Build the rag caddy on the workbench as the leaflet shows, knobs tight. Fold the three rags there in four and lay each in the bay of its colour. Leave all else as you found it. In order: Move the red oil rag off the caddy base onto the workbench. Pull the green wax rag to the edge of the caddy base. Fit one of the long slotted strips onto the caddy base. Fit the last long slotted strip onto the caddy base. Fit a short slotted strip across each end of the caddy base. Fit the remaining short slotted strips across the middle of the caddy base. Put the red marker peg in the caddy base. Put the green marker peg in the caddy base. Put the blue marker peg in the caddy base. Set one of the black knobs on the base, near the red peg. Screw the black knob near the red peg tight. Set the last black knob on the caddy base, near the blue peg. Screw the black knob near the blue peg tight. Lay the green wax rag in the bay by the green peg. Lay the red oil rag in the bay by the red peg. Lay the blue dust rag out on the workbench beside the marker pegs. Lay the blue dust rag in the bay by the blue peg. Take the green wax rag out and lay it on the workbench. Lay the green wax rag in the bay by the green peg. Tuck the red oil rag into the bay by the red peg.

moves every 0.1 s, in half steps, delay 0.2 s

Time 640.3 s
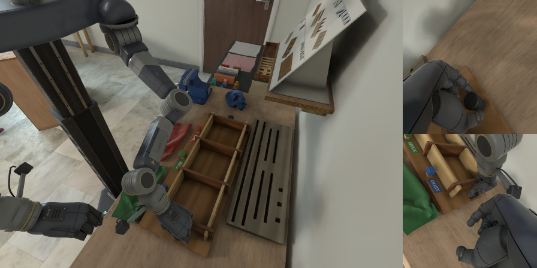C548 R426639294505600501598495517023t515521624i515573626m506543574r490541566l478539559e321586290 L484667296500600500414500551015t517474624i515432624m507455569r491459562l478460556e478612387

hold
Lt497487497i504513497
Lt497486497
Lt496485497i505514496
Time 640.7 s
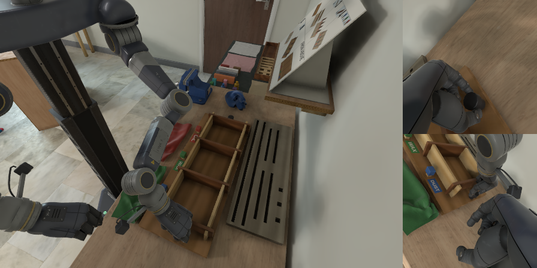C548 R426639294505600501598495517023t515521624i515573626m506543574r490541566l478539559e321586290 L484667296500600500414500551013t515473624i516434625m507455569r491459562l478460556e478612387

Lt496484497i505515496
Lt496482497i504515496
Li502516496
Lt501482498
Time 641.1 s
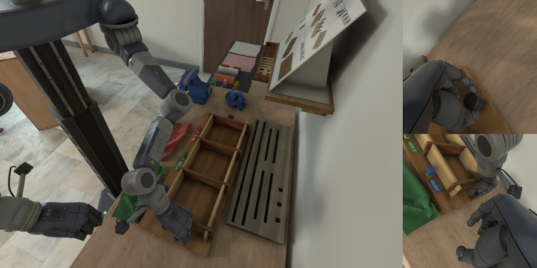C548 R426639294505600501598495517023t515521624i515573626m506543574r490541566l478539559e321586290 L484667296500600500414500551010t506471624i525437625m507455569r491459562l478460556e478612387

Lt496497500i503503500
Lt496500500i504499500
Lt495501500i504498500
Lt499503500i502496500
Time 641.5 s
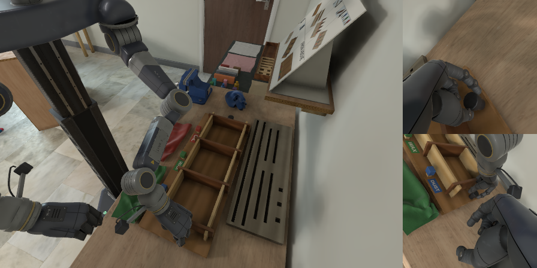C548 R426639294505600501598495517023t515521624i515573626m506543574r490541566l478539559e321586290 L484667296500600500414500551006t499468624i531439625m507455569r491459562l478460556e478612387

Lt506507500i494493500
Lt515509500i487492500
Lt517507500i483494500
Lt513502499i489499500
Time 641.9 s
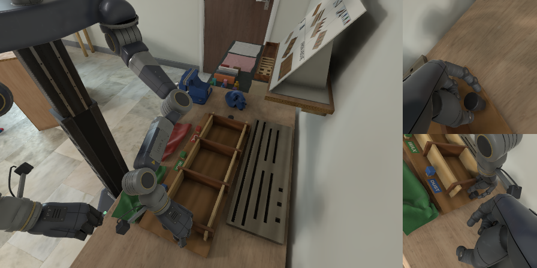C548 R426639294505600501598495517023t515521624i515573626m506543574r490541566l478539559e321586290 L484667296500600500414500551015t505474625i526432625m507455569r491459562l478460556e478612387

Lt506494499i495506499
Lt502487498i501513498
Lt501485497i502515497
Lt497487497
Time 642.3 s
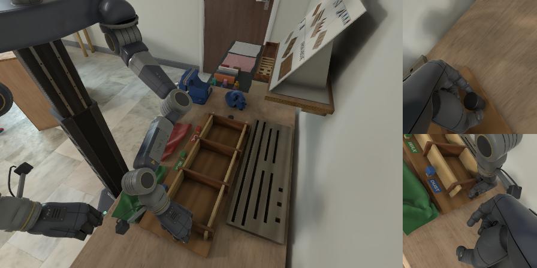C548 R426639294505600501598495517023t515521624i515573626m506543574r490541566l478539559e321586290 L484667296500600500414500551014t517474624i515433625m507455569r491459562l478460556e478612387

Lt496487497
Lt496486497i504513496
Lt495485497i505514496
Lt495484497i505515496
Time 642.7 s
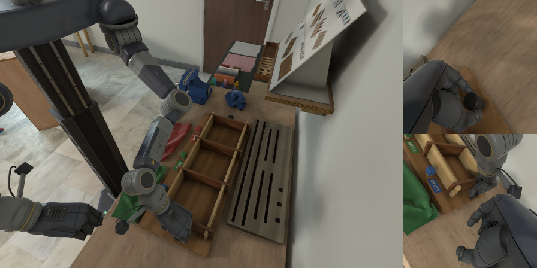C548 R426639294505600501598495517023t515521624i515573626m506543574r490541566l478539559e321586290 L484667296500600500414500551013t514473624i516434625m507455569r491459562l478460556e478612387

Lt497483497i504515496
Lt499482497i503516496
Lt500482497i501516496
Lt500482497
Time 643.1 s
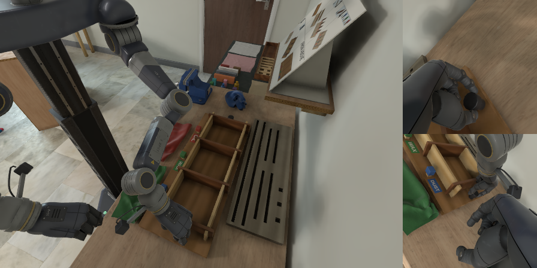C548 R426639294505600501598495517023t515521624i515573626m506543574r490541566l478539559e321586290 L484667296500600500414500551010t507471625i526437625m507455569r491459562l478460556e478612387

Lt492497499i503501500
Lt491499499i505498500
Lt493500499i503497500
Lt502505500i498494500
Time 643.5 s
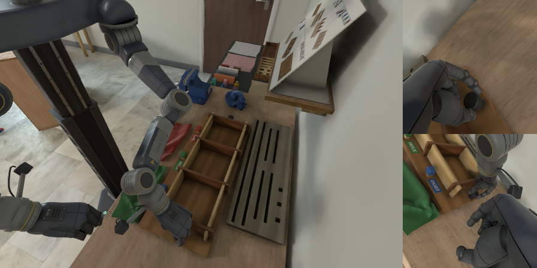C548 R426639294505600501598495517023t515521624i515573626m506543574r490541566l478539559e321586290 L484667296500600500414500550006t499469625i532439625m507455569r491459562l478460556e478612387

L497498503t511508500i489492500
Lt517508500i484492500
Lt515504499i486497499
Lt509497499i493503499
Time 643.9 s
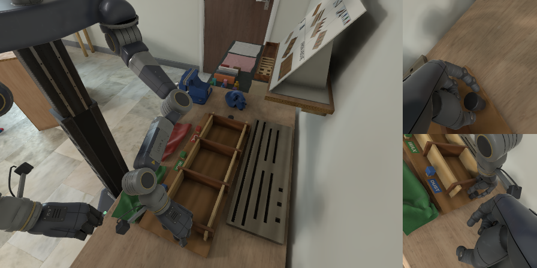C548 R426639294505600501598495517023t515521624i515573626m506543574r490541566l478539559e321586290 L484667296500600500414500551018t509476625i522430626m507455569r491459562l478460556e478612387

Lt503490498i499511498
Lt501485497i502515497
Lt497487497i502514497
hold
